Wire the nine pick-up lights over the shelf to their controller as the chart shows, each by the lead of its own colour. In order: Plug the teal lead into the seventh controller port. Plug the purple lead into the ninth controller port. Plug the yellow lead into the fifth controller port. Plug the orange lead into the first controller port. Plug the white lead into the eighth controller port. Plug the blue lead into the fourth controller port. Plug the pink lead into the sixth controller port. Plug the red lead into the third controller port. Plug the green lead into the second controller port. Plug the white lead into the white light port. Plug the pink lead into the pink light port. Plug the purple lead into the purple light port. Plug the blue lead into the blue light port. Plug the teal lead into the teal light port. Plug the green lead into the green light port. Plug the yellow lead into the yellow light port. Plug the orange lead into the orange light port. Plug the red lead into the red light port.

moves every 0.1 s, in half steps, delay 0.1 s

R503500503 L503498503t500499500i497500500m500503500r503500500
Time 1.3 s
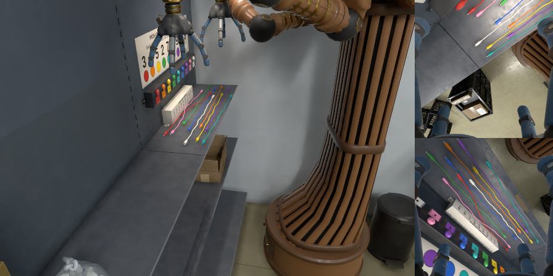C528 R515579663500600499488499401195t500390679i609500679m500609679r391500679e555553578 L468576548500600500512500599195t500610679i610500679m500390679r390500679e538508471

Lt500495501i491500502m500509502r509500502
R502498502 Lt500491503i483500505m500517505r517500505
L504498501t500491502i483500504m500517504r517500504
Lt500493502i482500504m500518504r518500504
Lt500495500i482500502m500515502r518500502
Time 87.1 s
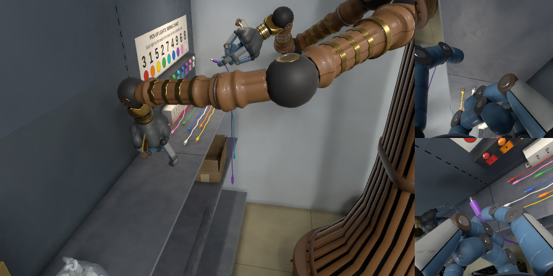C528 R510581556416553491554584495000t500525640i508500677m500477599r487501680e604592645 L453633471510592538430533437000t500476638i554500679m500520594r445500679e541550402

R515542594502508493500e579516541 Lt500496492
R515540594502508493500e580512537
R516538596502508495500e580508532 Lt500496493
R516536596502510495500 Lt500496493
R516538596502510495500
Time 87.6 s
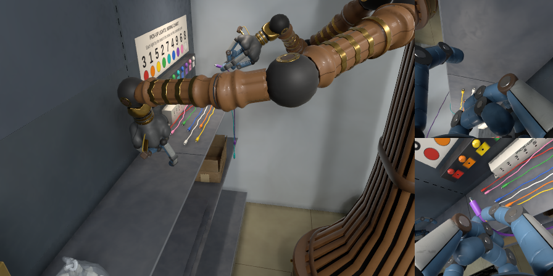C528 R514593583418558498558581492000t500525640i508500677m500477600r487501680e628597656 L453633471510592538430533437000t500476638i554500679m500520594r445500679e541550402

R516538596502510495500
R516536596502510495500e571498521
R516536596502508495500e568498518 Lt500496492
R516538596502508495500e564494517 Lt500496493
R516536596502510495500e559492515 Lt500496493
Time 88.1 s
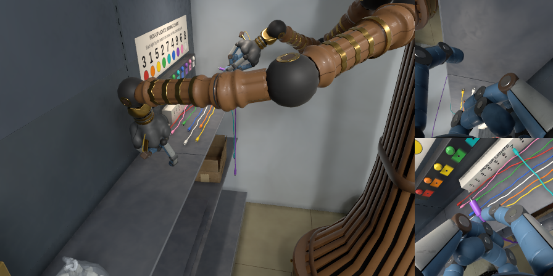C528 R518604610421561507560579488000t500525639i508500676m500477600r487501680e651597662 L453633472510592538430533437000t500476638i554500679m500520594r445500679e541550402

R514538597502510495500e554490512
R511540594502508495500e546490511
R506544592502508495500e539492507
R496550587503508497500e522496503 Lt500496492
R483556581503508497500e507500502 Lt500496493
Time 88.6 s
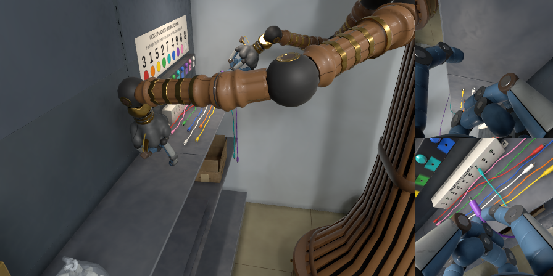C528 R520618639425565515563576485000t500525640i508500676m500477599r487501680e668595665 L453633472510592538430533437000t500476638i554500679m500520593r445500679e541550402

R466562570501506497500e484504497 Lt500496493
R452566556e468508495
R442568540502502499500
R434570528 Lt500496492
R429570522
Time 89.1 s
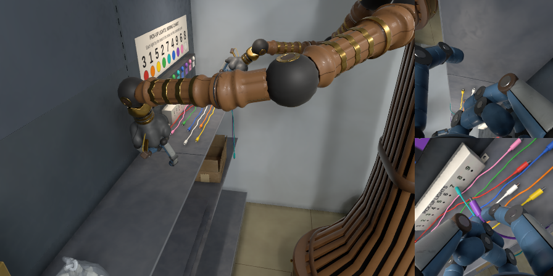C528 R508635654427566518564575483000t500525640i508500676m500477599r487501680e663596665 L453633472510592538430533437000t500475638i554500679m500520593r445500679e541550402

R430566519 Lt500496493
R433556516 Lt500496493
R437544515e433506480
R447526511
R460510506
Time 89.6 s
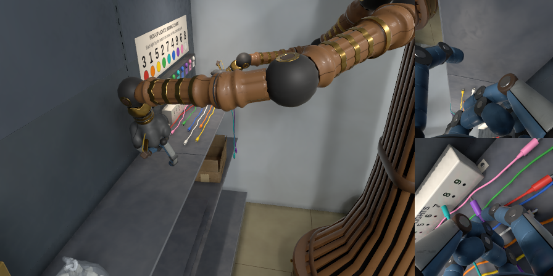C528 R489651660427566518564575483000t500525639i507500676m500477600r487501680e646597661 L453633472510592538430533437000t500475638i554500679m500520594r445500679e541550402

R479502501 Lt500496492
Lt500496493
R501496497
hold
hold
